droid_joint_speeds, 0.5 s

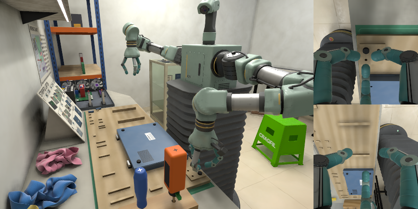R joints 114 63 -86 127 -113 129 52, 351 -291 277, 0 0 -100, -86 52 0, 60, tips 0 -38 146, 33 19 147, -33 19 147. L joints 69 83 -84 133 -131 97 51, 311 382 50, 0 0 -100, 87 49 0, 24, tips 0 20 132, 17 -10 133, -17 -10 132. Torso joints 337. Base. Camera 659 809 467, -37 -87 -33, -92 39 0

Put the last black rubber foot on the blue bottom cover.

[0.00, 0.00, 0.00, 0.00, 0.00, 0.00, 0.00, 0.58, 0.000, 0.000, 0.000, 0.000, 0.000, 0.000, 0.000, 0.000, 0.000, -0.09, -0.03, -0.04, -0.04, -0.05, -0.11, 0.05, 0.83, 0.000, 0.000, 0.000, 0.000, 0.000, 0.000, 0.000, 0.000, 0.000, 0.000, 0.000, 0.000, 0.000]
